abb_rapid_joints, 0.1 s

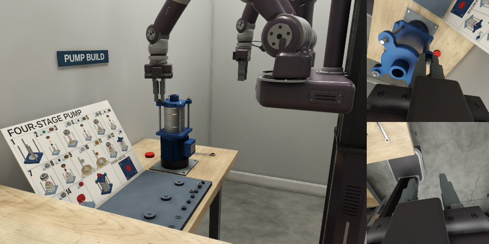R joints 25 1 22 131 1 25 -29, 287 -294 1043, 1 0 -100, 6 -100 0, 44. L joints -12 34 20 84 0 42 122, 494 95 996, -1 0 -100, 94 35 -1, 12. Torso joints 780. Base. Camera -24 996 1180, 41 -88 -26, -91 -42 0
T_ROB_R: MoveAbsJ [25.2,1.2,21.7,131.1,0.8,25.4,-29.3], vmax, fine, tool0;
T_ROB_R: g_MoveTo 44.4;
T_ROB_L: MoveAbsJ [-12.1,34.2,20.2,83.9,0.3,42.1,122.4], vmax, fine, tool0;
T_ROB_L: g_MoveTo 11.8;
Set_torso [780.1];
Set_base [0.0,0.0,0.0];

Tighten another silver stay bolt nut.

T_ROB_R: MoveAbsJ [25.1,1.3,21.7,131.0,0.8,25.5,-29.1], vmax, fine, tool0;
T_ROB_L: MoveAbsJ [-11.9,34.3,20.3,83.7,0.6,42.0,97.0], vmax, fine, tool0;
T_ROB_L: g_MoveTo 0.0;
